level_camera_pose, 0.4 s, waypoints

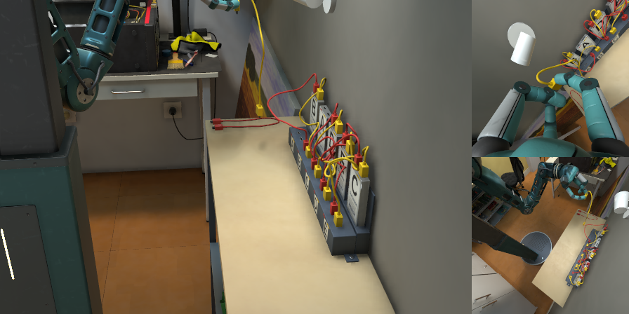R -3 302 1277, 86 50 8, -50 87 -4, 18, tips 0 16 118, 15 8 151, -16 9 151. Base. Camera 688, 0 48 88, 100 0 0
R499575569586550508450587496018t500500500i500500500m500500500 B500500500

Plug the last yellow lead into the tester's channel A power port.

R499584570586550508450587496003t501500500i478488486m521487487
